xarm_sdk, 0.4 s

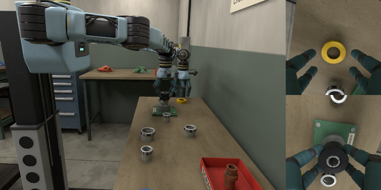R 473 114 97, 0 -1 -100, -100 -7 0, 32, tips 19 -24 130, 19 24 130, -19 25 131, -19 -25 130. L 597 274 61, 0 0 -100, 24 -97 0, 62, tips 19 39 131, 19 -39 131, -19 -39 131, -19 39 131. Base. Camera 345 -790 351, 2 96 -27, 100 -2 0
right.set_servo_cartesian([473.4, 113.7, 97.0, 180.0, -0.6, -86.2])
right.set_gripper_position(246)
right.move_thumb(19.2, -24.4, 130.0)
right.move_index(18.6, 24.2, 130.4)
right.move_middle(-18.6, 24.6, 130.8)
right.move_ring(-18.6, -24.6, 130.5)
left.set_servo_cartesian([597.4, 273.5, 60.6, -179.9, -0.1, 14.1])
left.set_gripper_position(469)
left.move_thumb(18.6, 39.0, 131.0)
left.move_index(18.6, -38.8, 131.0)
left.move_middle(-18.6, -39.0, 131.0)
left.move_ring(-18.6, 39.2, 130.8)
base.move(0.0, 0.0, 0.0)

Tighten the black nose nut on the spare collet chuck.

right.set_servo_cartesian([473.4, 113.2, 97.3, 180.0, -0.5, -148.0])
right.set_gripper_position(132)
right.move_thumb(18.2, -11.4, 126.0)
right.move_index(18.6, 1.9, 122.3)
right.move_middle(-18.6, 0.4, 121.6)
right.move_ring(-18.6, -1.2, 121.8)
left.set_servo_cartesian([597.5, 273.3, 61.3, -179.8, -0.1, 14.1])
left.set_gripper_position(473)
left.move_thumb(18.7, 39.5, 131.2)
left.move_index(18.6, -38.9, 131.1)
left.move_middle(-18.6, -39.3, 131.0)
left.move_ring(-18.6, 39.1, 130.2)
base.move(-0.2, -0.2, 0.0)
